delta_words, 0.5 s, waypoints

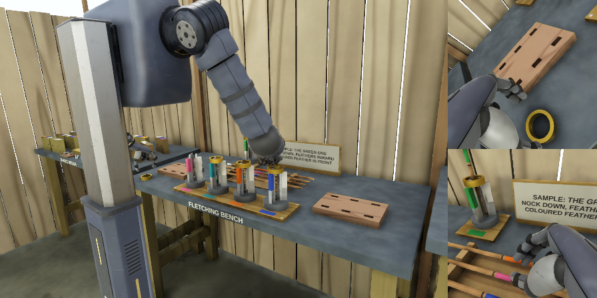R 148 382 1227, -46 76 46, 63 -9 77, 14, tips 15 32 124, 23 62 126, 6 62 125, -10 40 66, -21 39 60. L -415 401 1342, 0 100 0, -81 0 -58, 68, tips 15 -5 124, 24 -88 126, 7 -88 125, -10 -40 66, -22 -39 60. Base. Camera 1221, -2 24 97, 100 6 0

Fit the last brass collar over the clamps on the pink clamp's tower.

R right 0 open 1t500499500i500500500m500500500r500500500l500500500 L down 17 near 2 open 1t500500500i500500500m500500500r500500500l500500500 B500500500
